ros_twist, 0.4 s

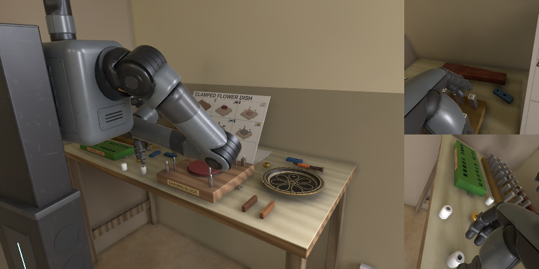R 346 57 67, 0 0 -100, 64 77 0, 39, tips 17 19 123, 26 74 125, 6 74 124, -13 41 67. L 627 178 152, 17 -39 -91, -87 -49 4, 96, tips 17 12 122, 29 -106 123, 6 -107 125, -13 -40 67. Base. Camera -426 -651 469, 84 46 -29, 47 -88 -4

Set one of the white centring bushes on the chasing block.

right_twist: {linear: {x: -0.001, y: -0.002, z: -0.068}, angular: {x: 0.00, y: 0.00, z: 0.00}}
right_gripper: {position: 0.030}
right_thumb: {thumb_x: 0.000, thumb_y: 0.012, thumb_z: -0.001}
right_index: {index_x: 0.000, index_y: -0.006, index_z: -0.001}
right_middle: {middle_x: 0.000, middle_y: -0.006, middle_z: -0.001}
right_ring: {ring_x: 0.000, ring_y: 0.000, ring_z: -0.005}
left_twist: {linear: {x: 0.000, y: 0.000, z: 0.000}, angular: {x: 0.00, y: 0.00, z: 0.00}}
left_gripper: {position: 0.096}
left_thumb: {thumb_x: 0.000, thumb_y: 0.000, thumb_z: 0.000}
left_index: {index_x: 0.000, index_y: 0.000, index_z: 0.000}
left_middle: {middle_x: 0.000, middle_y: 0.000, middle_z: 0.000}
left_ring: {ring_x: 0.000, ring_y: 0.000, ring_z: 0.000}
cmd_vel: {linear: {x: 0.000, y: 0.000}, angular: {z: 0.000}}
